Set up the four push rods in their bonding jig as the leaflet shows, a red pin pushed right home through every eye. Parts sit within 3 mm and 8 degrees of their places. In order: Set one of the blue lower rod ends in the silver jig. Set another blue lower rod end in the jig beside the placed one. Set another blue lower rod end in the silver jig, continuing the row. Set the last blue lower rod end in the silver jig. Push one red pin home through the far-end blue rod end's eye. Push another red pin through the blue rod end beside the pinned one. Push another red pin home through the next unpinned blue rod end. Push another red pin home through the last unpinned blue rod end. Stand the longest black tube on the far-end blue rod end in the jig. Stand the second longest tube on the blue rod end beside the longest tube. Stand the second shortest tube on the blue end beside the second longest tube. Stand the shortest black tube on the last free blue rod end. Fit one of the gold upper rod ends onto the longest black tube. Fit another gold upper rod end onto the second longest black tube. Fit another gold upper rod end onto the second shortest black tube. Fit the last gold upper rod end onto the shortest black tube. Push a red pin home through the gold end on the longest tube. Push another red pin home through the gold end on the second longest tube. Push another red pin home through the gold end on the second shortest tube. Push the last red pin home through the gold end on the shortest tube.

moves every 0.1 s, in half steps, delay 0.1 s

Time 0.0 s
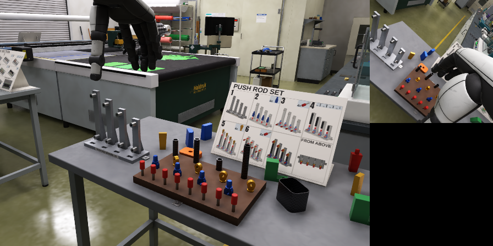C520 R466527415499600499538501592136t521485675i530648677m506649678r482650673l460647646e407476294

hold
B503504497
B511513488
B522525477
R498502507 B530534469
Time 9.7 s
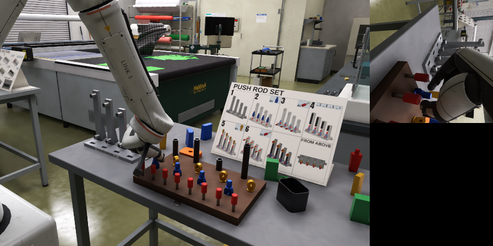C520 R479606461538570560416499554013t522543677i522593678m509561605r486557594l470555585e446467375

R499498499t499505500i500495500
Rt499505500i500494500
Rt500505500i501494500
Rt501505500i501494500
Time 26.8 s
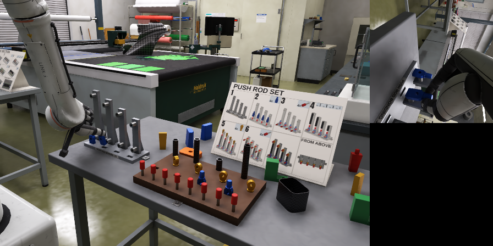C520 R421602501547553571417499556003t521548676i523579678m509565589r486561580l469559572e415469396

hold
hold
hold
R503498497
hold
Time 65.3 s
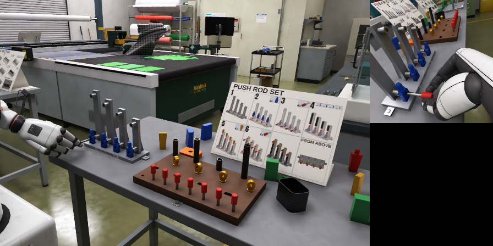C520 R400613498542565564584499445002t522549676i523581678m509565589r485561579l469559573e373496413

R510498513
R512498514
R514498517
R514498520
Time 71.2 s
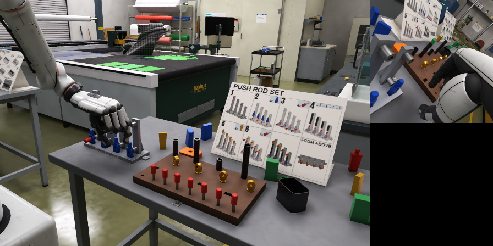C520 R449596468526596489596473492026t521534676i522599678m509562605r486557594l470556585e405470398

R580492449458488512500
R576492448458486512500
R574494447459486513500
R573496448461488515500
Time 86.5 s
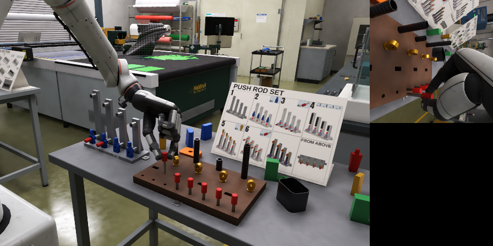C520 R491591437514577437598501522002t521548676i523580678m509563590r486560580l469560572e425469394

hold
hold
R490488502510504496500
R477478506523508491500
R465472510535512487500
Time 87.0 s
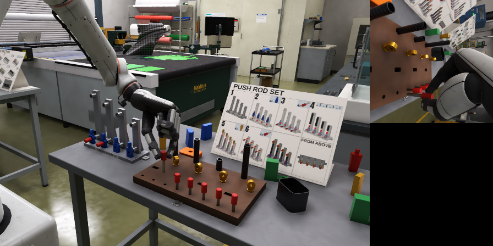C520 R489590438514579441598497520002t521548676i523580678m509563590r486560580l469560572e424468393

R456474513541514487500
R449484518544516487500
R441496521544516487500
R434510522544516489500
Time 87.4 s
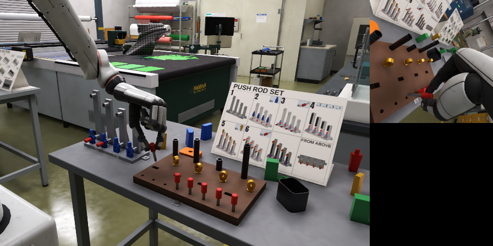C520 R479587443518592466598483506002t521548676i523580678m509563590r486560580l469560572e418462384

R428518525544516492500
R424524527544516492500
R421526527545516494500
R420528528547516495500
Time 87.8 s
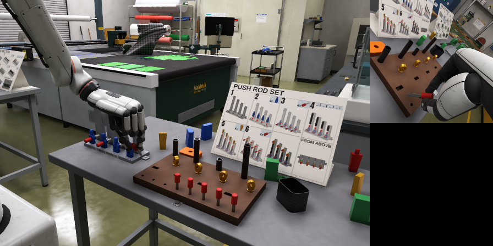C520 R463591451524597496596476487002t521548676i523580678m509563590r486560580l469560572e412461382

R416530530545514497500
R411532531545514497500
R411532531548512496500
R416534532548510496500
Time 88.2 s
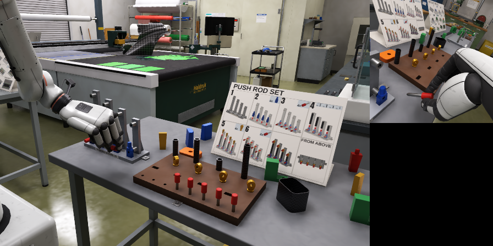C520 R445598459530592527593479468002t521548676i523580678m509563590r486560580l469560572e404463386

R418538535547510498500
R438546541542514499500
R460550542541516501500
R478550540538514501500
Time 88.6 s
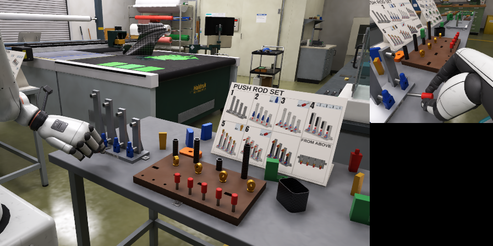C520 R430606469537576553588489454002t521548676i523580678m509563590r486560580l469560572e392471397

R491540535533512501500t503514496i502487495m500501499r500501499
R502526533520508503500
R509512525507504501500
R509502514
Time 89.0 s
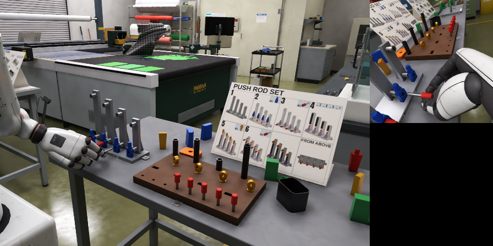C520 R428613477542565564584499445003t522548676i523580678m509564589r486561579l469560572e387482408

hold
hold
hold
R501498499500498500500
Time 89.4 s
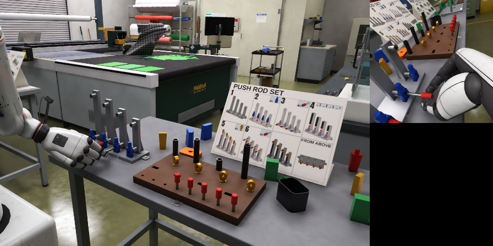C520 R429613479542565563584499445003t522548676i523580678m509564589r486561579l469560572e387483409

R504498501501496499500
R507498507
R509498508
R510498513
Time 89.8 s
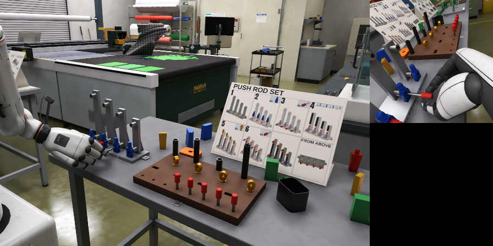C520 R430613479542564564584499447003t522548676i523580678m509564589r486561579l469560572e388483410

R512498514
R513498518
R514496520
R517496522
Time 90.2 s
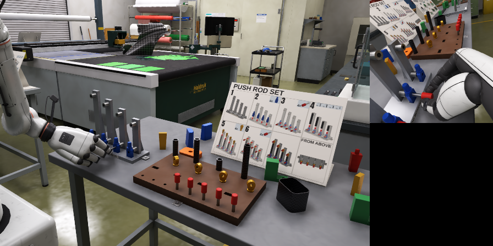C520 R433613484542564564584499447003t522548676i523580678m509564589r486561579l469560572e389484411

R517498522
R514498520
R510498513
hold
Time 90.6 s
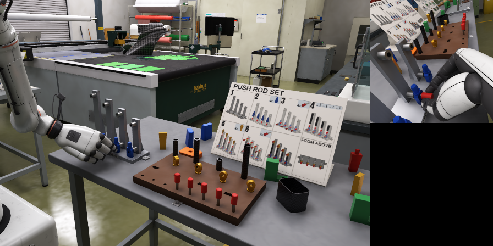C520 R436613489542564564584499446003t522548676i523580678m509564589r486561579l469560572e392486413

hold
hold
R500498500t501507498i501494498
Rt501500500i500499500
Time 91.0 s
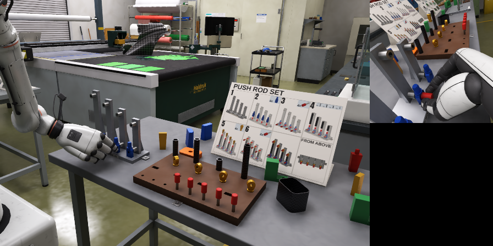C520 R436613489542564564584499447003t522548676i523580678m509564589r486561579l469560572e392486413

Rt500499500i500501500
Rt500498500i500501500
Rt500498500i500502500
Rt500498500i499503500
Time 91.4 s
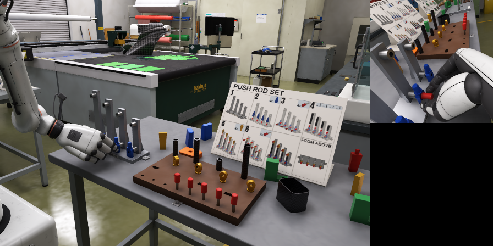C520 R436613490542564564584499447006t522546677i523582678m509564589r486561579l469560572e392486413

Rt500493500i499511500m500498506r500498505l501497503
R497490489t500488500i499515500m500499506l500498504
R485476472i499513500m499499511r500496506l501497508
R481462459499498501500t500495500m499500506r500499508l500499505
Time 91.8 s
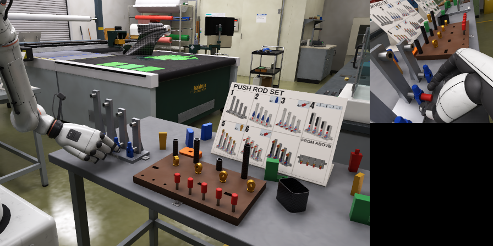C520 R435612488542564564584499447021t521536677i522595678m509563595r486559584l469557576e392486413

R487456451496498501500m499501505r500499506
R509456448487498502500m500500503r500501505l501500502
R539458451472496503500m500500503r500500503l501500502
R564462454458494506500m500500503r500500503l501500502
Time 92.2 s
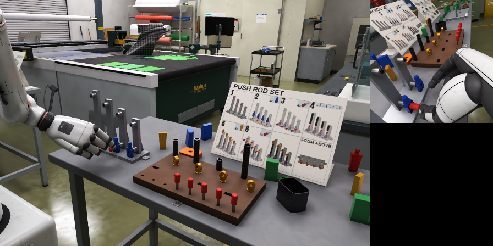C520 R434603478539569561586496449026t521533677i521599678m509562602r486557592l469556581e392476403

R580464455453494508500m500500503l500500503
R586466452455494509500
R584472451456494508500m500500502
R583478452456492508500
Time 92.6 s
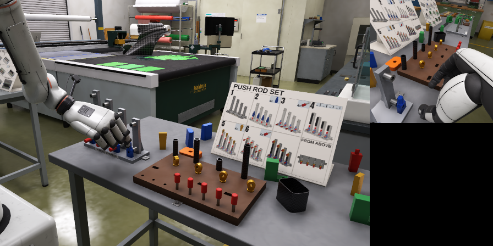C520 R449597468532586539589487456026t521533677i521599678m509562604r486557594l469556584e403466392

R579482454456492508500
R576488454456492508500l501499500
R573492457456490508500
R570496457456488508500
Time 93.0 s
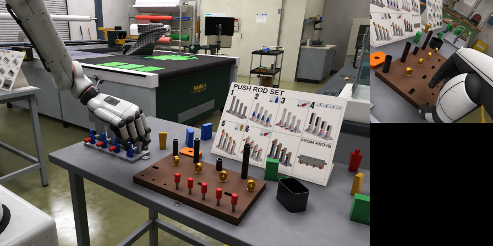C520 R467594455522597507593481470026t521533677i521599678m509562605r486557594l470555585e412463386

R567494459456488508500
R564496459456488511500
R562498462458490512500
R562498462459490513500
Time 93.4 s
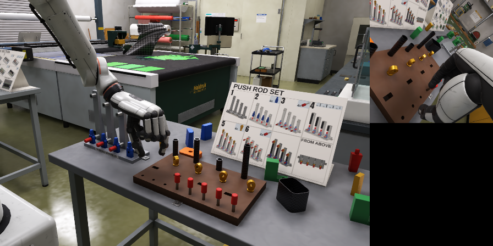C520 R481594445515596477597482485026t521533677i521599678m509562605r486557594l470555584e418464388

R560498464459488513500
R557500464461488515500
R553500465462488516500
R548500468466488517500
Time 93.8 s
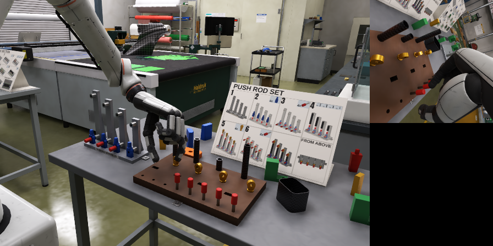C520 R493593436506586449600491498026t521533677i521599678m509562605r486557594l470555584e426468392

R538500475473490513500
R525498483485494507500
R511498491494498503500
hold
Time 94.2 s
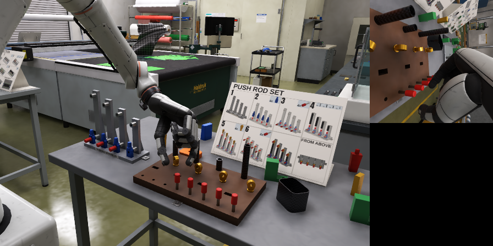C520 R500593431502576436600501504026t521533677i521599678m509562605r486557594l470555584e432472396

hold
hold
hold
R499518499t500505500i500494500
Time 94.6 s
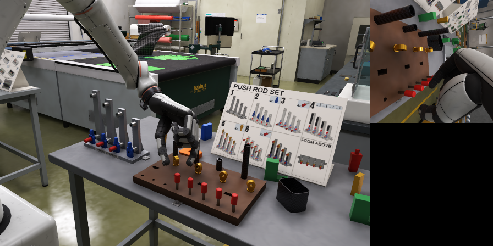C520 R500593431502577436600501504026t521533677i521599678m509562605r486557594l470555584e432472396

R499538499
R500546497t500505500i500493500
R500540497t500504500i500493500
R499532496t500504500i500493500
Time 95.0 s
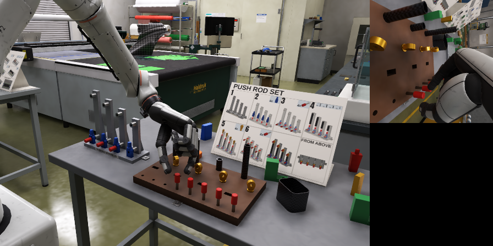C520 R500601431502576435600501504017t522539677i522593679m509562605r486557594l470555584e434475399

R499524499t500504500i501493500
R499514499t500504500i501493500
Rt500504500i501493500
Rt499505500i500493500
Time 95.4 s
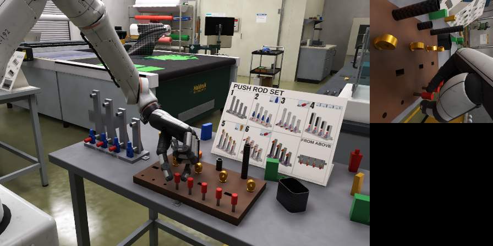C520 R500605431502576435600501504008t522544677i523583679m509562606r486557594l470555584e435478402

Rt499505500i500493500
Rt500501500i501496499
Rt501506498i502492497m500500498r500500498l500501499
Rt501512496i502488495m500499495r500500496l501500496
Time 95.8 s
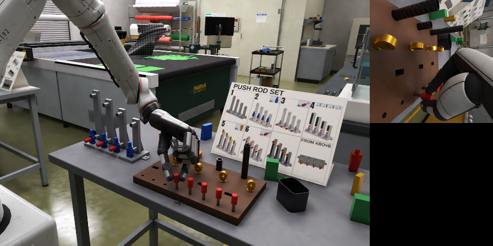C520 R500605431502577436600501504004t521546677i523580680m509562606r486557594l470555584e435478401

Rt501515495i502486494r500500496l501501496
Ri502486495m500500495r500500496l501501496
Rm500500495r500500496l501501496
Rr500500496
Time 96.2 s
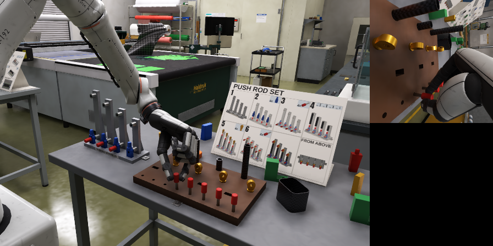C520 R500605431502577436600501504002t521547676i523579678m509562599r486557589l470557579e435478401

Rm500500496r500501496l500501497
Rm500500496r500501496l500501497
R500496497
R500484497t502513496m500500496r499501497l500501497
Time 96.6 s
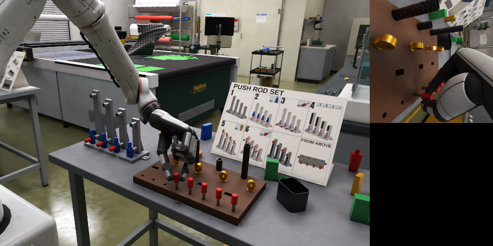C520 R500605431502577436600501504002t521547676i523579678m509562594r486558584l470558575e435478401

R499470499
R499460499m500501497r499502498
R499458499
R500452497m500502498r500502498l500501499
